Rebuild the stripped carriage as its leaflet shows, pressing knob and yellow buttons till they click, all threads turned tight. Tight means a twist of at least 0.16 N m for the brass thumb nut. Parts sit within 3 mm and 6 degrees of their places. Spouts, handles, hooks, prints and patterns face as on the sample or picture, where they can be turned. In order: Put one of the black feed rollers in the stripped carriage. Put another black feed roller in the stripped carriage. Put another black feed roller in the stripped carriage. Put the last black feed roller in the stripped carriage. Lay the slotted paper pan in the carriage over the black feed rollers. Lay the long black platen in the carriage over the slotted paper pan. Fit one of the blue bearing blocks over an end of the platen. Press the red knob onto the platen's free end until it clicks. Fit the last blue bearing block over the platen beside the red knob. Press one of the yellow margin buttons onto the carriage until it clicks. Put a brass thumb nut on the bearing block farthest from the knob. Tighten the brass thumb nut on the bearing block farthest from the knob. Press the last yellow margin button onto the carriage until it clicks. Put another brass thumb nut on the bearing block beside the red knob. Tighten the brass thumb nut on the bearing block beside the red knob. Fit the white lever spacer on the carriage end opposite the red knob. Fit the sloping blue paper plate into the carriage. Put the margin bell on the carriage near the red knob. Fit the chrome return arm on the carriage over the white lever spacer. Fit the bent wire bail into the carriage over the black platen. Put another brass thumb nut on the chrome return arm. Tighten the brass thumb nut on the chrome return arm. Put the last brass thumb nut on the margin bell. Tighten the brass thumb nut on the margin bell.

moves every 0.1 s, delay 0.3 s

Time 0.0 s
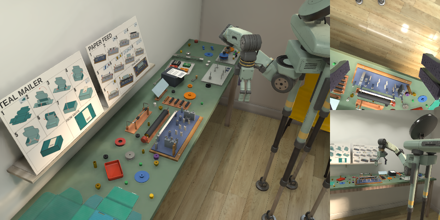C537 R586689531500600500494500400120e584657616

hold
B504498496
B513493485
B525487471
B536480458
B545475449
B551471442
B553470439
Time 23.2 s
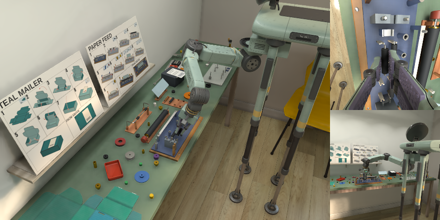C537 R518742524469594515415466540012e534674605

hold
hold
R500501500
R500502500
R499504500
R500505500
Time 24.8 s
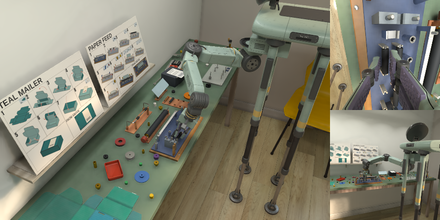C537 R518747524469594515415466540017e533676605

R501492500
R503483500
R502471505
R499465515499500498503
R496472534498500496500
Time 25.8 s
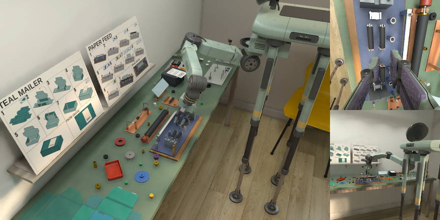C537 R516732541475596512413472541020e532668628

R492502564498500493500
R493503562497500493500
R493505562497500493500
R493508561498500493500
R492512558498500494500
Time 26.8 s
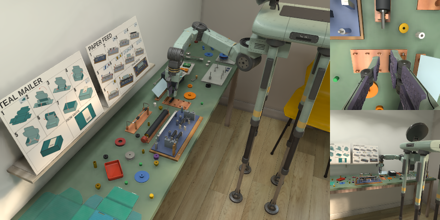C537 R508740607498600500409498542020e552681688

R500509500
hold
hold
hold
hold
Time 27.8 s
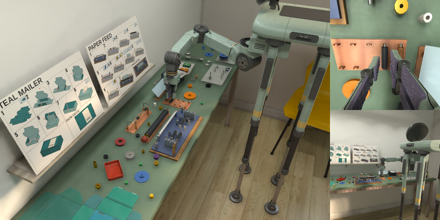C537 R508750612500600500409500542020e553686691

hold
R500500500
R500499500500500500490
hold
R499500500
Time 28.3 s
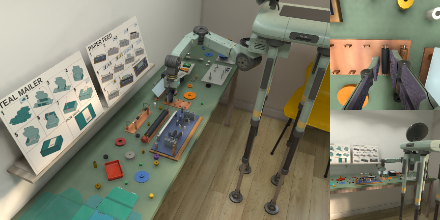C537 R508754613500600500409500542020e553688691

hold
hold
hold
R500500500500500500496
R500500500500500500504
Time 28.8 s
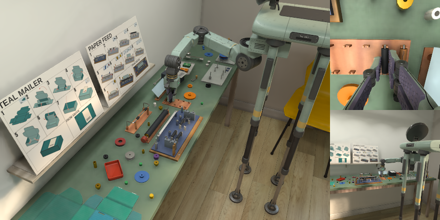C537 R508754613500600500409500542013e553688691

hold
hold
hold
hold
hold
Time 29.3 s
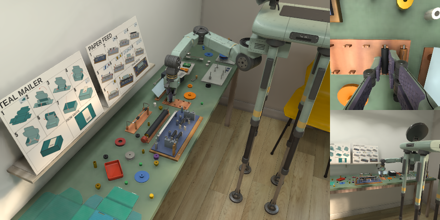C537 R508754613500600500409500542012e553688691

R500492499
R501482496
R505472485501500502500e494487491
R509468472502500504500
R513469458503500506500
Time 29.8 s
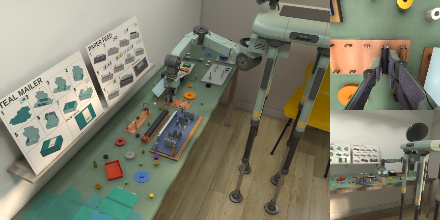C537 R508752612500600500409500542012e553686690

R516475448504501507500
R519480442504500508500
R520484439504500508500
R519488440503500508500
R519492439503500509500
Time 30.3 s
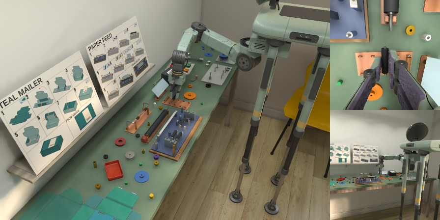C537 R515737592490599505410489542012e543673673

R519499440503500509500
R519507443503500508500
R514518457502500506500
R509525472501500504500
R504525486
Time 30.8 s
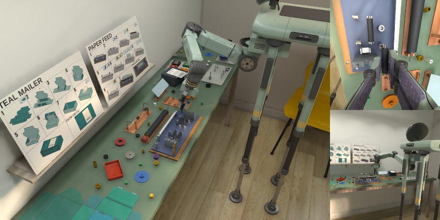C537 R525733559474596513413471541012e534665637

R501518496
R500509500500499500500
hold
R500500500500500500500
hold
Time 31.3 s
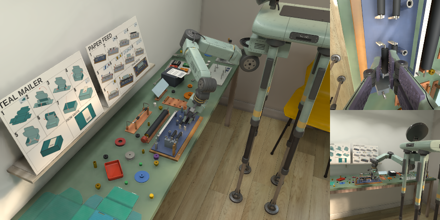C537 R529743548469594515415466540012e532669627

hold
R500501501
R500502500
R500504500
R500505500
R500505500
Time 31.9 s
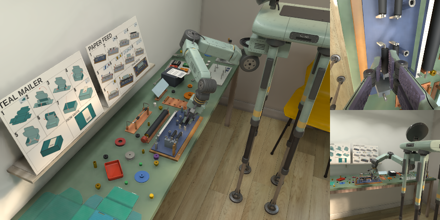C537 R529744549469594515415466540012e532669627

R500505500e498506500
R501505500500500500510
R500504500500500500504
hold
R500500500
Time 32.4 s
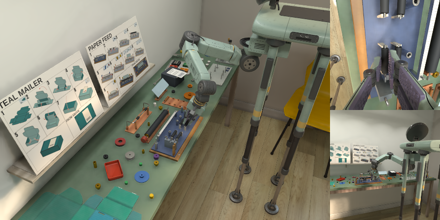C537 R529747549469594515415466540013e531671627

hold
hold
hold
hold
hold
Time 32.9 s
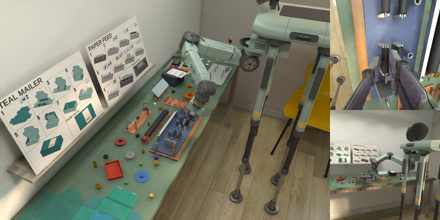C537 R529747549469594515415466540017e531671627

R502492499
R503481500
R503468504499501500500
R502461513499503500528
R502468534498507499500
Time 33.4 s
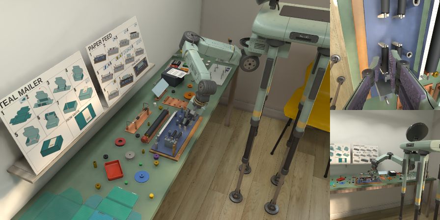C537 R530743548469594514415466540017e532669627

R502481554496510499500e505506559
R503493564495512499500e506519569
R503499564495513499500
R503502563496513498500
R503502566496513498500
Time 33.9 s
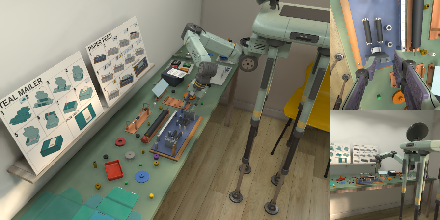C537 R531730569472595512421470553041e536667651

R503503567496513498500e542505568
R504503567496513498500e550506565
R504502564497513498500e552513559
R503502565497513498500e557517553
R503502564497513498500e561518547
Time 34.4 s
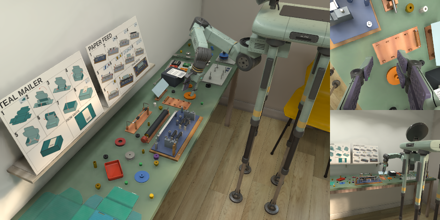C537 R533730604477597510435477573045e555671688

R504501565497513498500e565520541
R504502565497513498500
R503502566497513498500
R503502566497513498500
R503501564498513498500
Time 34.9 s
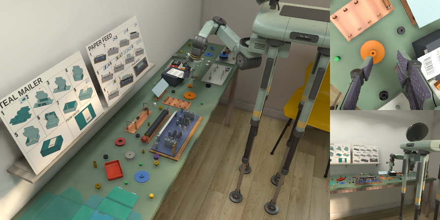C537 R534731639482598508454485587045e589682712

R503501565498513498500
R503502564498513498500
R503502564498513498500e535512501
R503502564498513497500e527505499
R503502565498513497500e524497498
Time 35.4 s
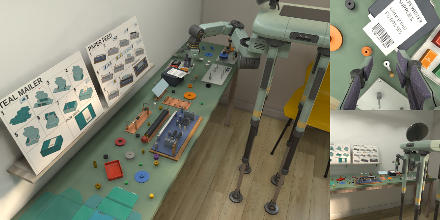C537 R536732674488599505476492597045e618690718

R503501564499513498500
R503501565499513498500
R502501563499513498500
R502502564499513497500
R503503564499513497500
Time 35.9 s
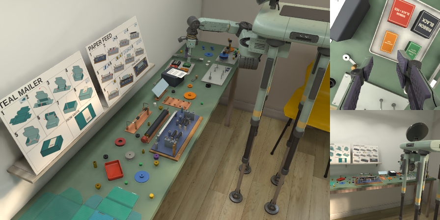C537 R538733709493600502500498600045e630691718

R503507562499513497500
R502512560500512498500
R500518548501510498500
R500523533501507498500
R499522518
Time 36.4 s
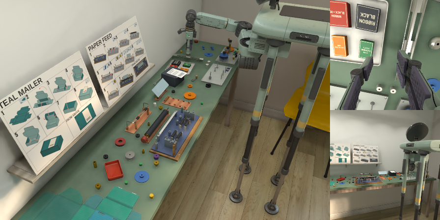C537 R540736743499600499524501597045e626691718

R498516506501501500500
R498508500
hold
R499501499
hold
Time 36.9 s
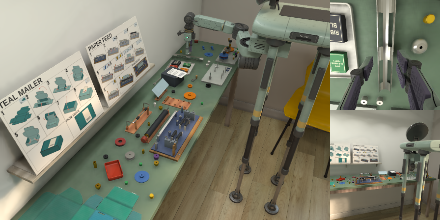C537 R540745753500600500530500595045e623694718

hold
hold
R501505501
R501511501
R502515501
R501515501
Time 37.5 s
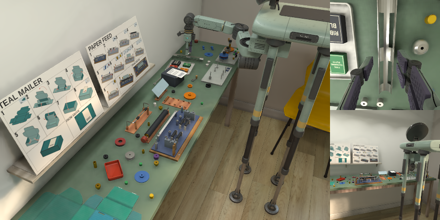C537 R540746753500600500530500595045e623695719

R501513500
R500511500500501500500
R500506500
hold
hold
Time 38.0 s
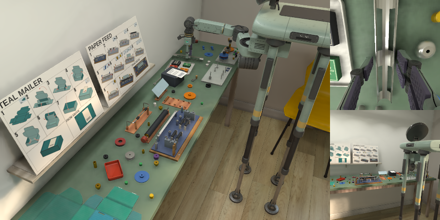C537 R541753753500600500530500595045e624698718

R500499500500500500488
hold
hold
hold
hold
hold
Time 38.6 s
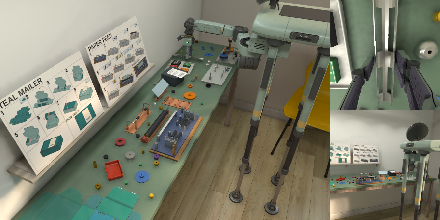C537 R541754753500600500531500595036e624698718

R500491500500500500497
R500480497500499500497
R498467485500497500500e502488500
R497461471500494500500
R495463456500491500500
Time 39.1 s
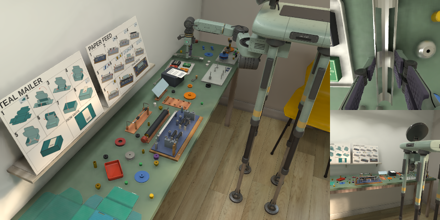C537 R541750753500600500530500595035e624696718

R494471445500489500500e507475497
R493479437500488500500e503475497
R494485435499488499500e498484498
R493489432499487500500e494490499
R493493433499487500500
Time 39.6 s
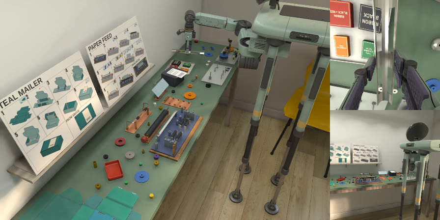C537 R538733728500600501514499599035e627686717

R492494432499487500500
R492495433498487500500
R492496431498487500500
R492496432499487500500
R493496432499487499500
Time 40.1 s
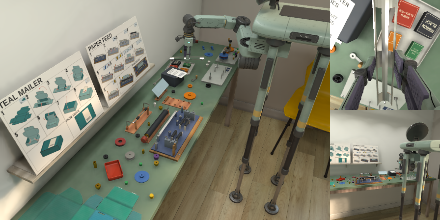C537 R535728692500600501490499599035e620681717

R493495433499487499500
R492495432499487500500
R492496432499487500500
R493496434499487500500e448492482
R493495433499487500500e445491476
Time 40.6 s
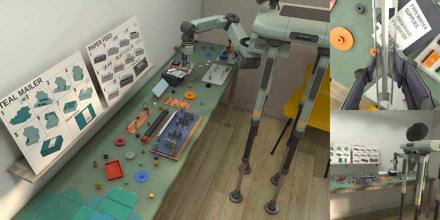C537 R531726655500600501466499594035e598675714

R493495432499487500500e442496471
R492496433499487500500e442499465
R492496434499487500500e445497459
R492495433499487501500e450493454
R493495434499487501500e455493450
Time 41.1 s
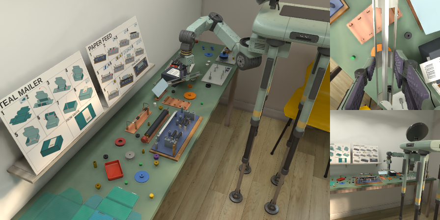C537 R527724619501600501444500583035e568671699

R493496432499487500500
R492497433499487500500
R492498434499487501500
R493500434499487501500
R492503433499487501500
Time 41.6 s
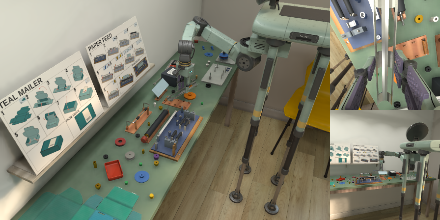C537 R523722583501600500426500567035e543667670

R492510435499488500500
R492517440499489500500
R494526452499491501500
R495531467499494501500
R497527484499497501500
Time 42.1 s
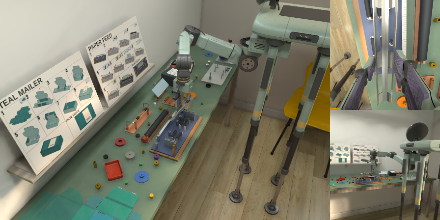C537 R520725548501600500412501548035e532670637

R498519496
R499510501
R499504501500500500500
hold
hold
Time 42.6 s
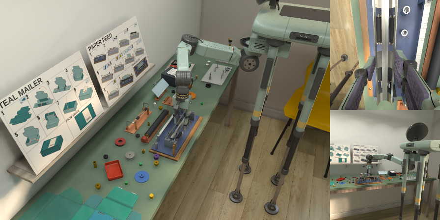C537 R519737539500600500410500543035e530676628

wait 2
R499501500
R499503500
R500505500
R501506500
R500506500
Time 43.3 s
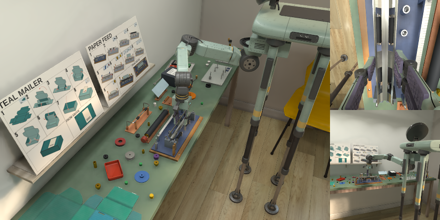C537 R519738539500600500410500543035e530676628

R500505500
R500505500
R500505500
R500506500
R500506500
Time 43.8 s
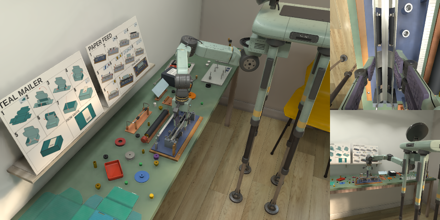C537 R519741539500600500410500543035e530678628

R500506500
R500505500500500500507
hold
hold
hold
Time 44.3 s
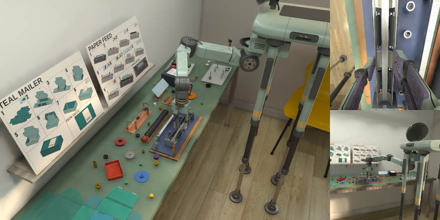C537 R519744539500600500410500543036e529679628

hold
hold
R499491501
R494483502
R478481509500500500497
R461484517500500500497
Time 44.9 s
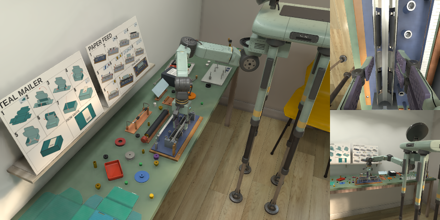C537 R519743539500600500410500543042e529678628

R449490523
R446497524
R450504522
R461510517
R478514509500499501500
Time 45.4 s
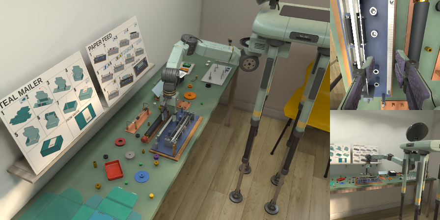C537 R498736548501600500410501543039e530677632

R491514503
R498509501
hold
hold
hold
